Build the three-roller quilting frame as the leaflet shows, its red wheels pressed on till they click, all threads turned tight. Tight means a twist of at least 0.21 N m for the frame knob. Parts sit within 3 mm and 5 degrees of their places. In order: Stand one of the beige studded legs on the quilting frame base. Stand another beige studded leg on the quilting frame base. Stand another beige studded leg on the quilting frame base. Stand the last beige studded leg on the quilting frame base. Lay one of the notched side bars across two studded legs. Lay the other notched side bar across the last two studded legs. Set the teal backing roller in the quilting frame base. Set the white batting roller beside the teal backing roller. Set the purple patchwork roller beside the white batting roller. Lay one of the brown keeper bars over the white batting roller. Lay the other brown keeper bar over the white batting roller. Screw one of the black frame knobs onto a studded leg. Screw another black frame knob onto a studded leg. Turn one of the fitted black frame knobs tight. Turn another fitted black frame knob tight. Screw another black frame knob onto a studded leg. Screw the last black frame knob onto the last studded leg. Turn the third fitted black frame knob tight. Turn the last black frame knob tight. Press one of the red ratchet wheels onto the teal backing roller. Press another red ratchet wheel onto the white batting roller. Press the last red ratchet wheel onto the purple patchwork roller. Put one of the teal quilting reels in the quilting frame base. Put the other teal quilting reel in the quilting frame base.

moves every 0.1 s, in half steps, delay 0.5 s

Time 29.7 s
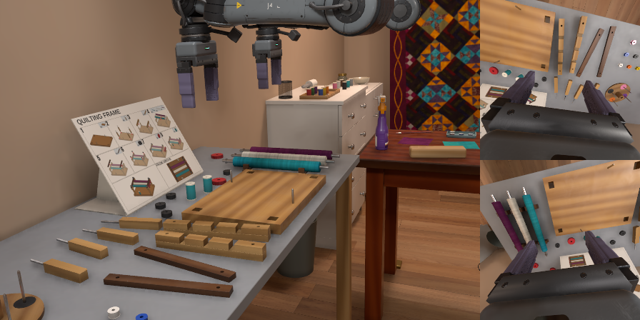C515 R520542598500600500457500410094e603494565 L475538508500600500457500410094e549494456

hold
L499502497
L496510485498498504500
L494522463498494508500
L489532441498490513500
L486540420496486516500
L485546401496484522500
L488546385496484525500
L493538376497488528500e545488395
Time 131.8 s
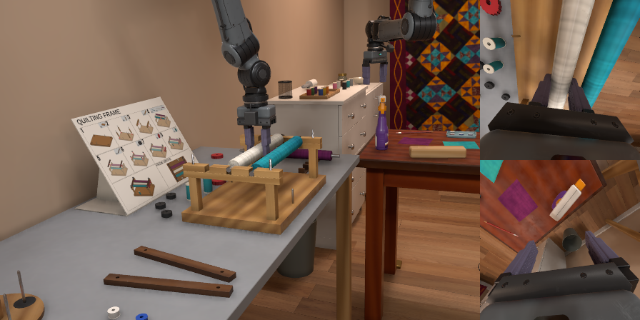C515 R638561745500600500418500443094e648505655 L507584562500600500590500457035e483447531

L500500500500500500513
hold
hold
hold
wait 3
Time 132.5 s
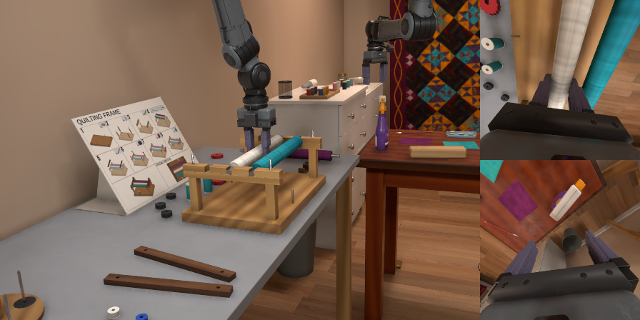C515 R638561745500600500418500443094e648505655 L507584562500600500590500457035e484448531

hold
L500476500500500500504
L501452503
L502440514500494500500
L510442534500486500500
L518464563500478500500
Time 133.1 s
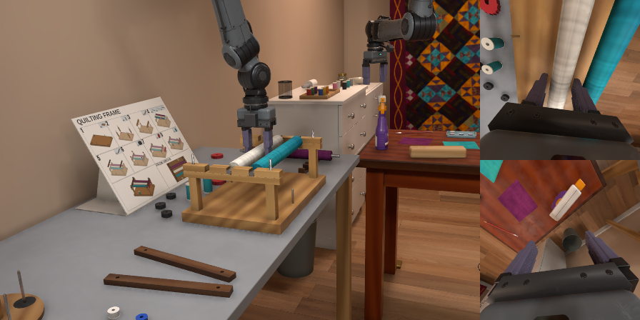C515 R638561745500600500418500443094e648505655 L507584562500600500590500457048e484448531

L523492585500470500500
L527504598500466500500
L527504598500464500500
L524504595500464500500
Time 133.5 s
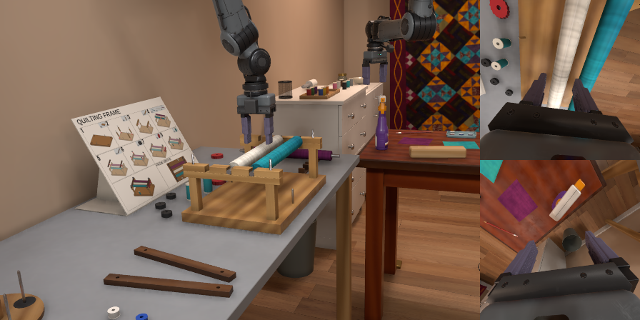C515 R638561745500600500418500443094e648505655 L508574565500600500592500460052e481441531

L525504593498464499500
L526502591498464499500
L524502590500464500500
L524502586499464502500
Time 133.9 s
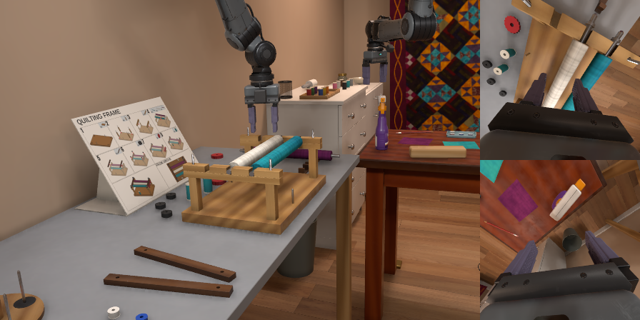C515 R638561745500600500418500443094e648505655 L514572586500600500599500486052e483452535

L523502583499464502500
L523506585500464500500
L522510582500464500500
L523518580500464500500
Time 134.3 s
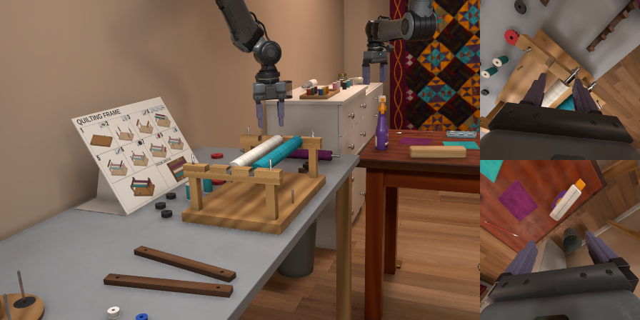C515 R639561745500600500418500443094e648505655 L520572604501600500599499511052e486465541

L523526579500466500500
L523532580500466500500
L521540580500464500500
L522548578500464500500
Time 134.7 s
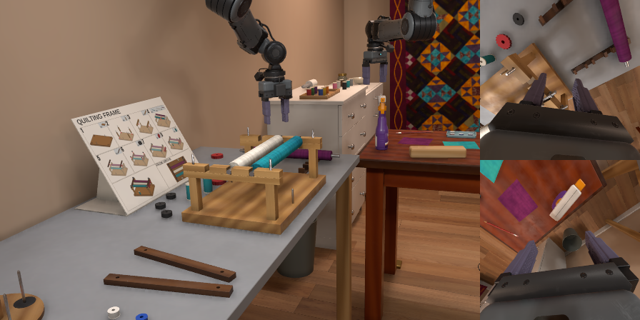C515 R638561745500600500418500443094e648505655 L525573623500600500593500538052e494481554

L521554575500464500500
L522560573500464500500
L519562570502466501500
L516556562501470503500
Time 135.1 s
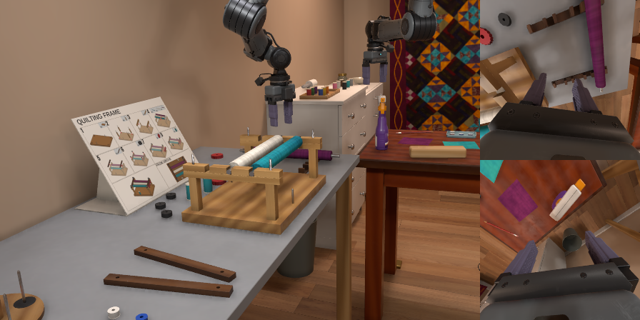C515 R638561745500600500418500443094e648505655 L531580641500600500579500561052e503491569

L513546551501474503500
L509532536502482501500
L505520521502488501500
L502510510
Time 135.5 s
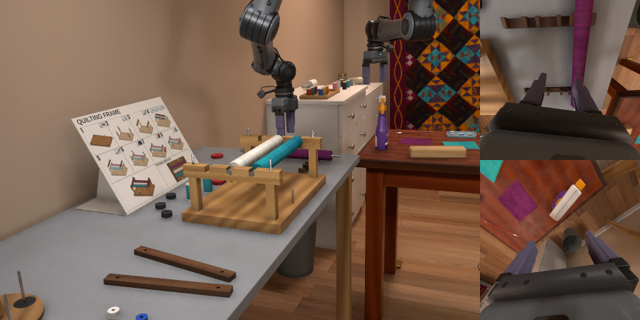C515 R638561745500600500418500443094e648505655 L536592657501600499559500581052e513497584

hold
L498500499
hold
L500502500
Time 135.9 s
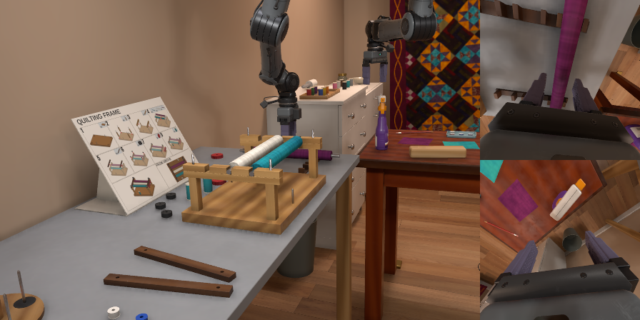C515 R639561745500600500418500443094e648505655 L539601667500600499544501590052e521499597

L500516500
L500532500
L500538500
L499536502
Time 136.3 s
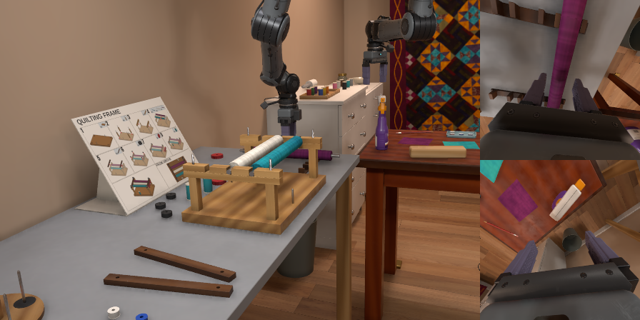C515 R638561745500600500418500443094e648505655 L539602668500600500543500590052e521499598

L500532500
L502524501
L500512500
hold
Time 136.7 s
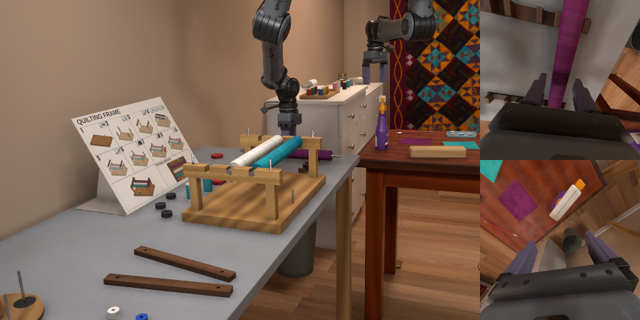C515 R638561745500600500418500443094e648505655 L539607668500600500543500590052e522498600

L500500500
hold
L500500500500500500460
L500500500500500500460
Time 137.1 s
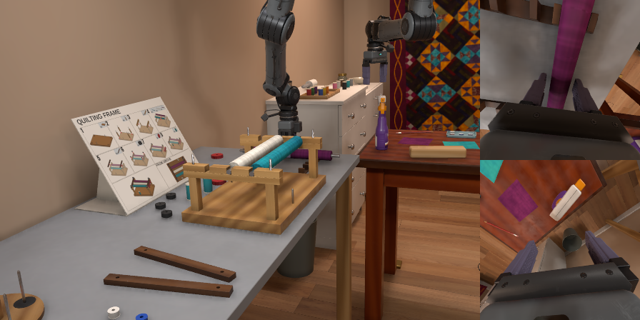C515 R639561745500600500418500443094e648505655 L539613668500600500543500590052e526498605

L500500500500500500460
L500500500500500500460
L500500500501500498464
hold
hold
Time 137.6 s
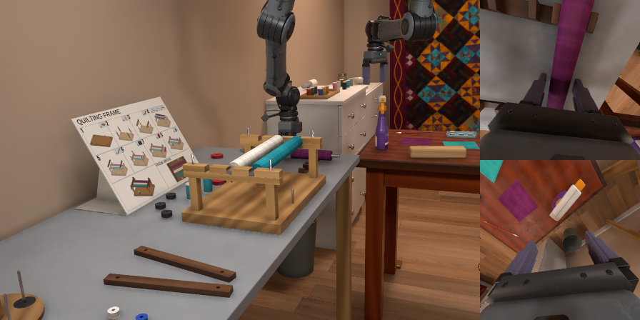C515 R639561745500600500418500443094e648505655 L539613668500600500543500590052e526498605

hold
hold
L500500500498500499500
hold
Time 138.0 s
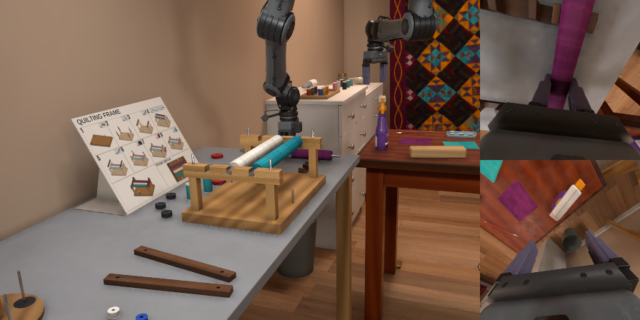C515 R638561745500600500418500443094e648505655 L539613668500600500543500590035e526498605

hold
L500476500
L499448497
L492428485500508500500
L487416467500520500500
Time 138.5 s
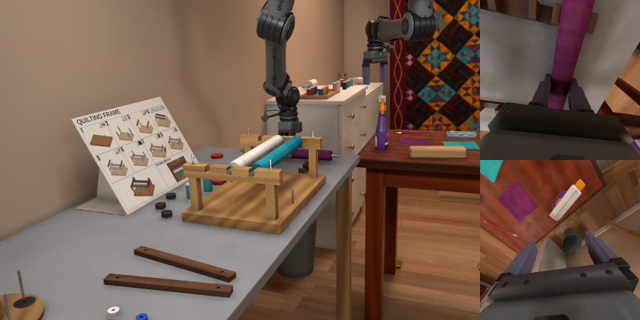C515 R638561745500600500418500443094e648505655 L539613668500600500543500590035e526498605

L479416452500528500500e462498428
L473420442498534499500
L472424435498536499500
L470424434498538499500
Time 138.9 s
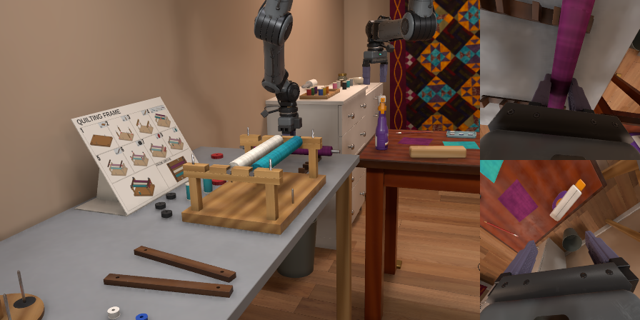C515 R639561745500600500418500443094e648505655 L539608668500600500543500590035e523498601

L470430429498538499500
L469436427500536500500
L467446423500536500500e437454446
L468456421498538499500e420436454
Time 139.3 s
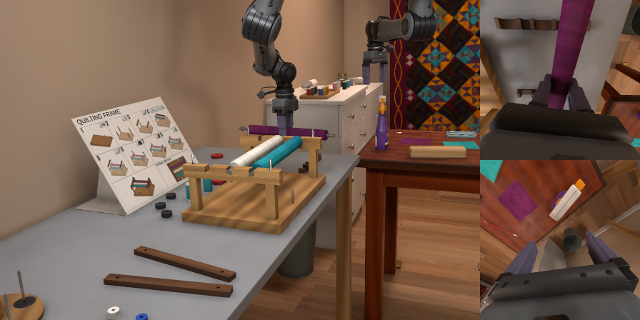C515 R639561745500600500418500443094e648505655 L534589658500600500560500580035e513497585

L466466420498538499500e431432446
L466474416498538499500
L468486412498538499500
L464494415500536500500
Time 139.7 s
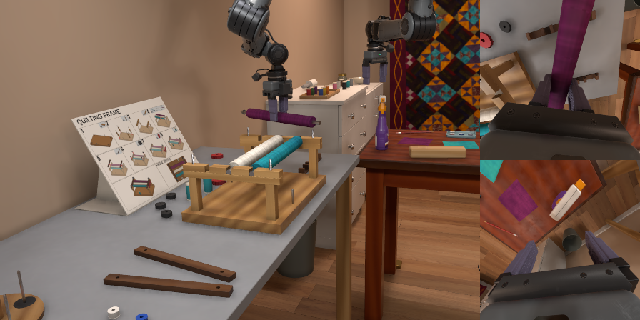C515 R639561745500600500418500443094e648505655 L527573643500600501580500560035e504492572

L462500414500536500500
L461502412500538500500
L460504409501538498500
L460506406501536498500
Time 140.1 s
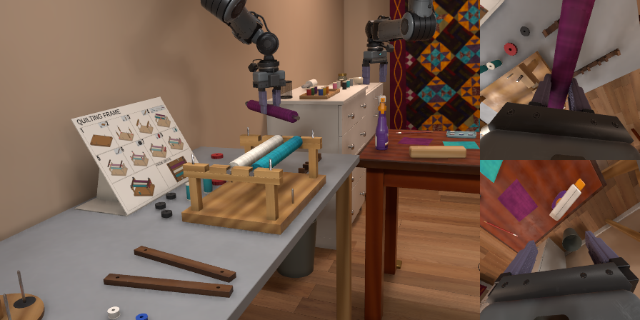C515 R638561745500600500418500443094e648505655 L519565625500600500594500534035e489478559

L459506403500536500500
L460508402500536500500
L459512403500536500500
L460516409500534500500
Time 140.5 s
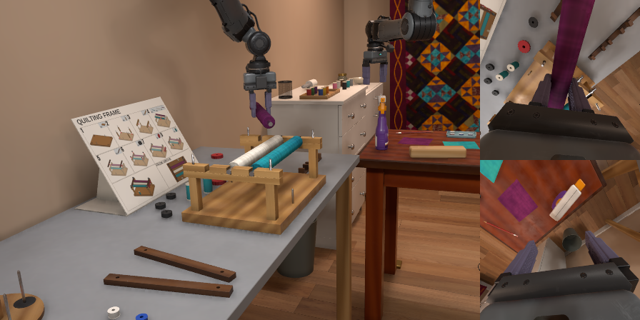C515 R638561745500600500418500443094e648505655 L511565606499600500600501506035e483462544

L470530429500526500500
L481542453500518500500
L493540479
L496530494499502502500
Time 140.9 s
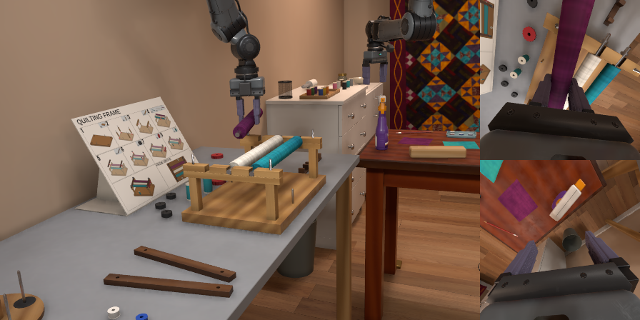C515 R639561745500600500418500443094e648505655 L501567585500600500597500477035e479443535

L498518499
L500508500
hold
L500500500
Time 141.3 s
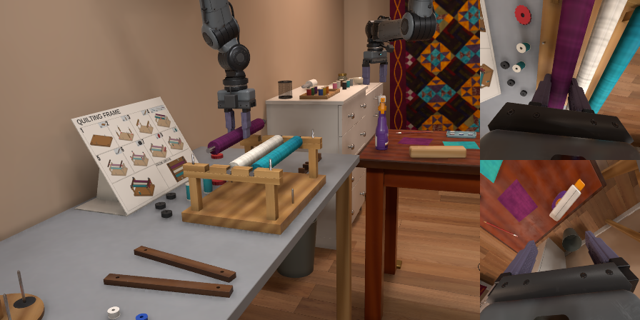C515 R638561745500600500418500443094e648505655 L494574569501600500591500458035e479438532

hold
hold
hold
L500500500
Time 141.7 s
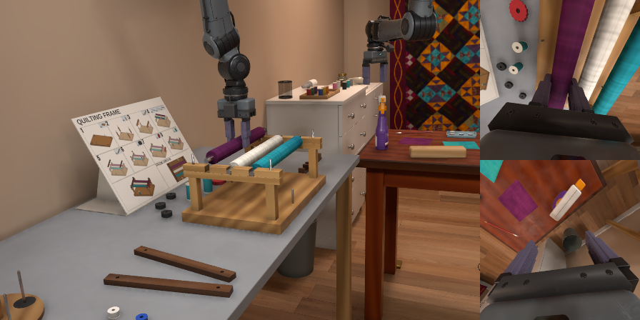C515 R639561745500600500418500443094e648505655 L494578568500600500590500457035e480442533

L497502501
L497506501
L500508500
L502510501
L500510500
L498508499
L500508500
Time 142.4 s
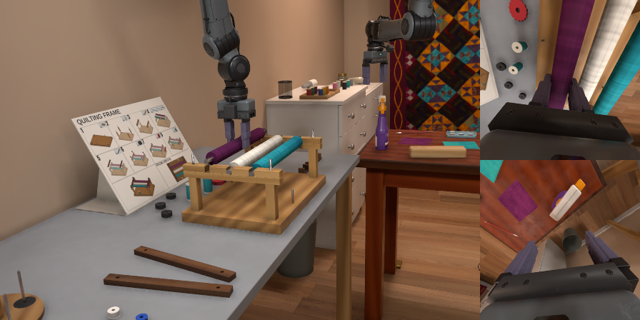C515 R639561745500600500418500443094e648505655 L493579569500600500590500457035e480443533

L500510500
L500510500
L500510500
hold
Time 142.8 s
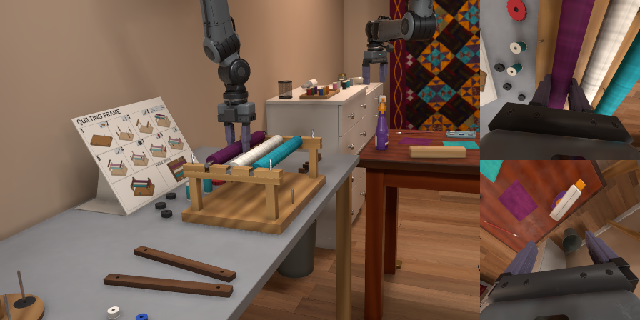C515 R639561745500600500418500443094e648505655 L494582569500600500590500457035e481445533

hold
L500500500
hold
L500500500500500500513
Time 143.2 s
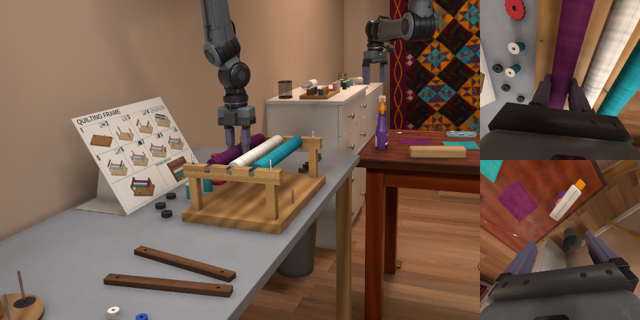C515 R638561745500600500418500443094e648505655 L494584569500600500590500457035e482447533

hold
hold
hold
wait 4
R504494482 L500482500
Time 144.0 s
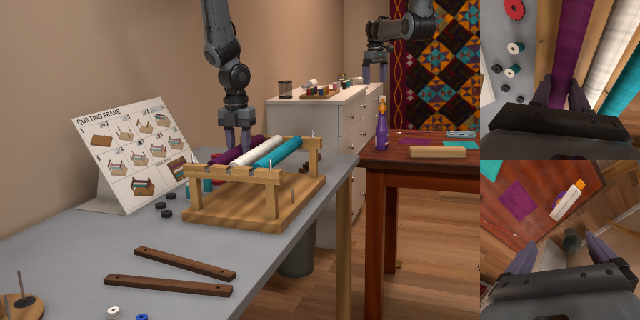C515 R638561745500600500418500443094e648505655 L494585569500600500590500457035e482448533

R510488462 L500462500
R515486443 L497446496
R519482436 L500440500
R517482439 L500442500
R514484449 L501450498
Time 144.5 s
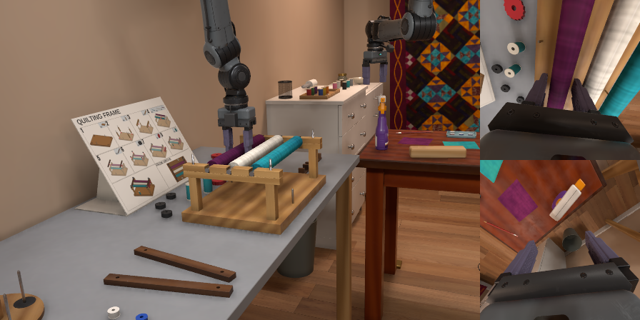C515 R639561745500600500418500443094e648505655 L494584569500600500590500457048e482448533

R512488462 L500462500
R508492475 L502476501
R504496488 L500488500
hold
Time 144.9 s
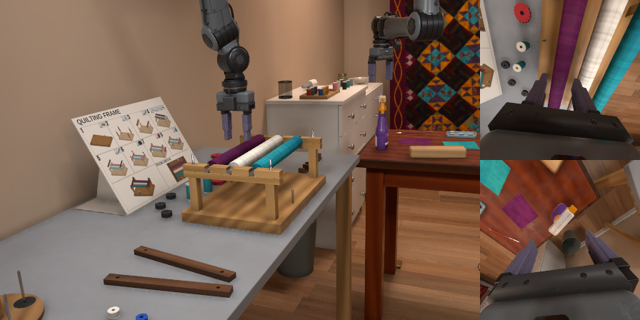C515 R642557732500600500418500443094e650505644 L493572569500600500590500457048e479438532

hold
hold
B500501501
B501506505
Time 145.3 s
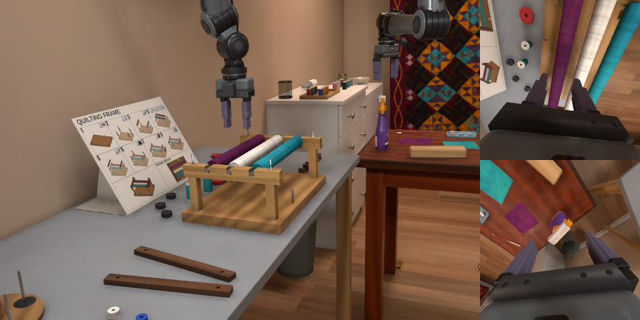C515 R644555725500600500418500443094e651504635 L494564569500600500590500457048e477429533

B503512510
B505518516
B506524521
B507530526
B508536531
B508541535
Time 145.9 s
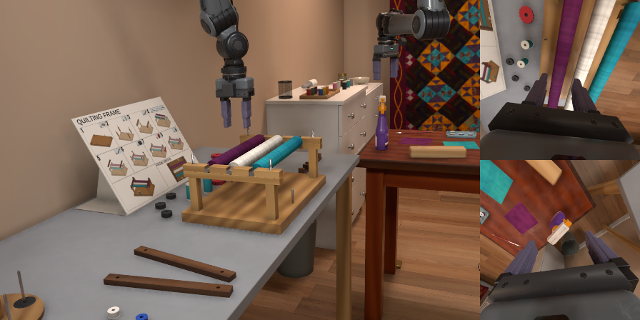C515 R643555725500600500418500442094e650504634 L493565568500600500591500458048e477429531

B509546539
B510551544
L498500499 B511555547
B512558550
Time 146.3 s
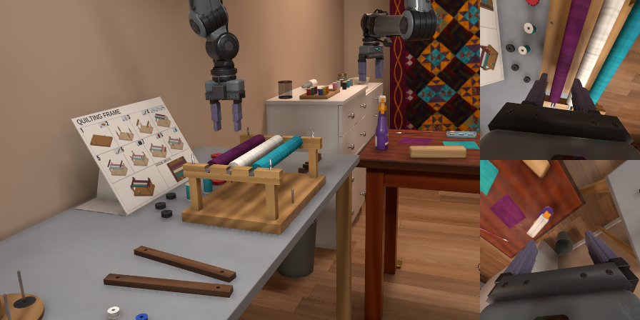C515 R625555723500600500422500437094e638504633 L486564557500600500593500463048e472429520

B513561553
B513564556
B513566557
B513568559
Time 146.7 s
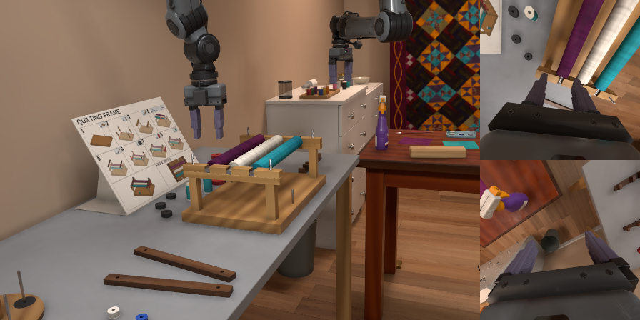C515 R592555716500600500430500428094e616504628 L474564534500600500597500475048e464429496

B513570560
B513570560
B513570560
B513569560
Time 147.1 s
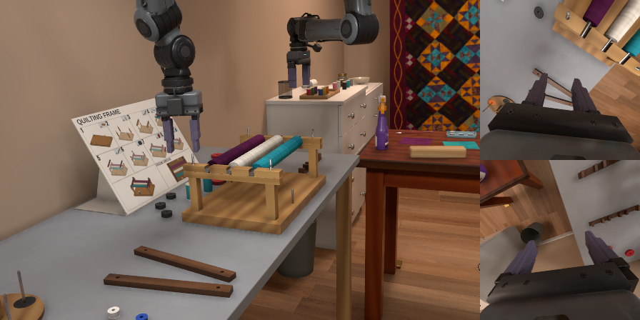C515 R549555701500600500443500418094e586504618 L462565502500600500600500491048e459429463

B513568559
B513566557
B513564555
B512561552
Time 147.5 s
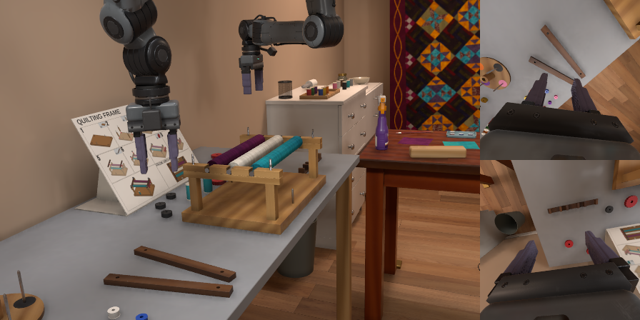C515 R504555674500600500459500409094e556504601 L455564464500600500600500510048e460429424

B511558550
B511554547
R502500501 B510550543
B510545539
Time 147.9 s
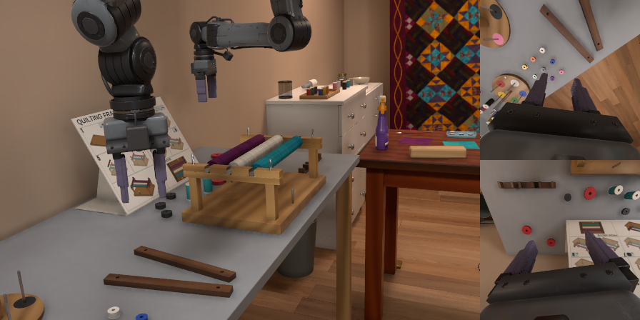C515 R465555641500600500476500403094e530504579 L456564425500600500596500528048e467429387

B509540535
B508535531
B506530526
B505524520
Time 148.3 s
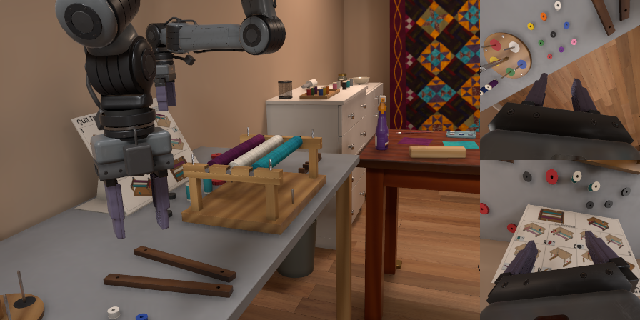C515 R437555608500600500492500400094e511504556 L462564393500600500591500542048e479429357

B504518515
B503511510
B502505505
hold
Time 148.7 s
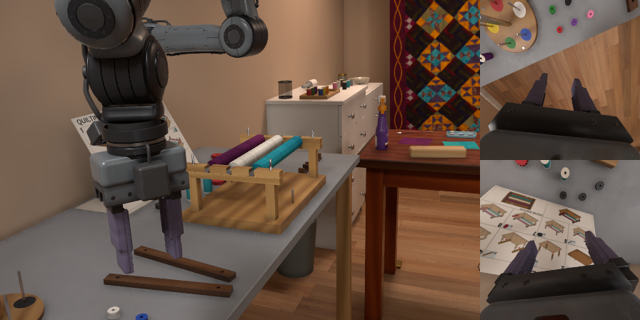C515 R421555582500600500503500400094e500504538 L469564371500600500585500552048e490429337

hold
hold
hold
R505510480500486500460
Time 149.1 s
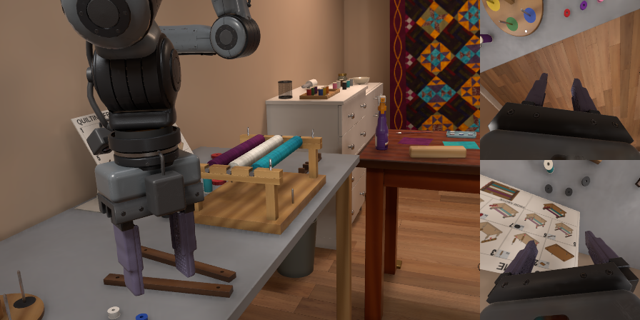C515 R415555569500600500508500400094e496504530 L473564361500600500583500556048e496429329

R513518460500472500460
R519524449500466500460
R519524449500464500460
R517524448500464500470
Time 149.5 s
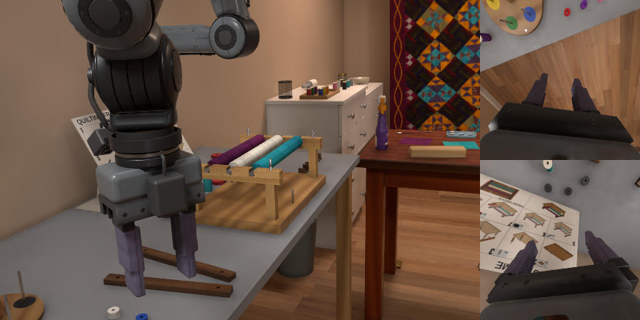C515 R414555569500600500508500400094e496504530 L474564361500600500583500556048e496429329

R518526446500464500500
R518526446500464500500
R518524446500464500500
R518524446499462502500
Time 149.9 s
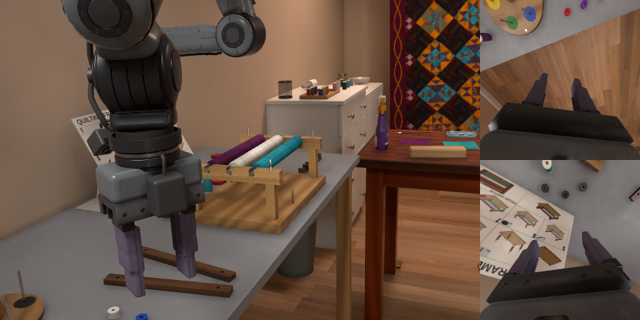C515 R416558561500600500525500403076e500503528 L474564361500600500583500556048e496429328

R518526446497462501500
R518526446498464499500
R517524448500464500500
R517524448500464500500
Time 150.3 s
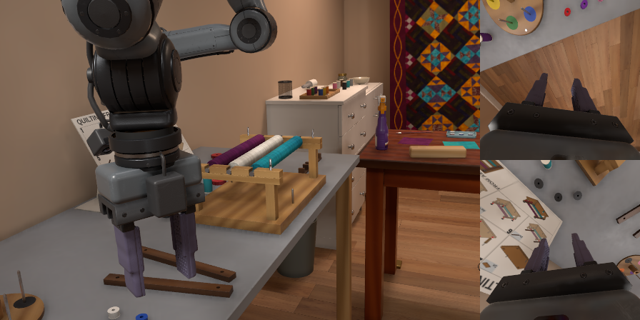C515 R420564549500600500551500414046e508501530 L474564361500600500583500557048e496429328

R518526446500464500500
R516524445500462500500
R518524446498462499500
R516524445497464501500
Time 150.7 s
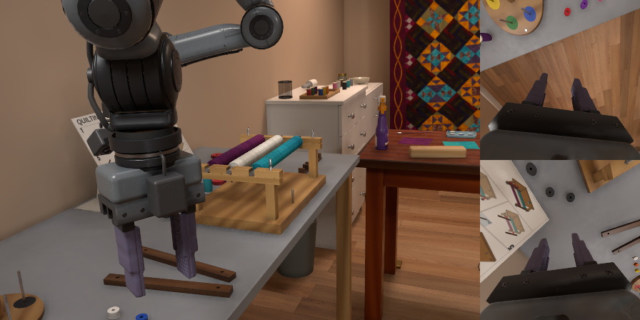C515 R424570537500600500574500432046e513499535 L474564361500600500583500557048e496429328

R516524445499464502500
R517524448500464500500
R518526446498464499500
R517526444498464499500
